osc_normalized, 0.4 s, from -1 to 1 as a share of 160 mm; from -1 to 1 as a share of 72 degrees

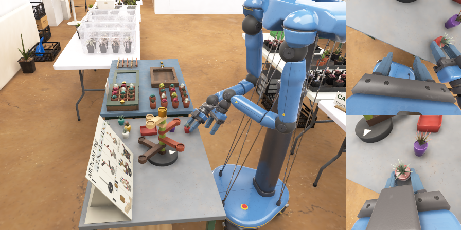R 441 -82 28, 71 32 -63, 42 -91 1, 38. L 346 34 91, 42 7 -90, 17 -98 0, 57. Base. Camera 790 1257 989, -15 -83 -53, -99 17 2

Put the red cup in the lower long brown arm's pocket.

[0.001, 0.001, 0.091, 0.000, 0.000, 0.000, 0.36, 0.037, 0.018, 0.034, 0.007, -0.056, -0.049, -0.21, 0.000, 0.000, 0.000]
